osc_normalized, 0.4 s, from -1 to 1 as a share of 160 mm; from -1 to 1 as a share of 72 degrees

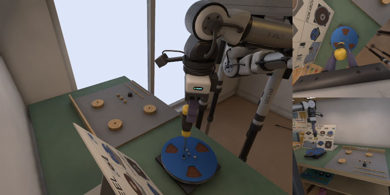R 724 -6 237, -1 0 -100, -89 -46 1, 31. Camera 1074 124 520, -66 -52 -55, -61 79 -1

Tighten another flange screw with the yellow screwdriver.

[-0.016, 0.004, 0.000, 0.004, -0.004, 0.712, 0.60]
